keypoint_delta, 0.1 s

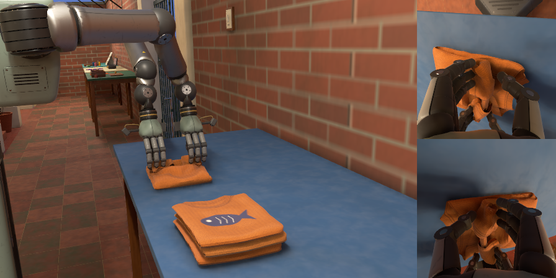R -64 396 1345, 10 96 -25, 32 -27 -91, 37, tips 0 -28 145, 23 26 147, 0 26 147, -23 27 147. L -199 396 1309, 9 97 -24, -31 26 92, 40, tips 0 29 145, 23 -28 147, 0 -29 147, -23 -29 147. Base. Camera 445, -1 24 97, 100 4 0

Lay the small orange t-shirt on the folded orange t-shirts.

R499490502494503512502497491t500495500i500505500m500506500r500506500 L499490502499501510504498495t500504500i500496500m500496500r500496500
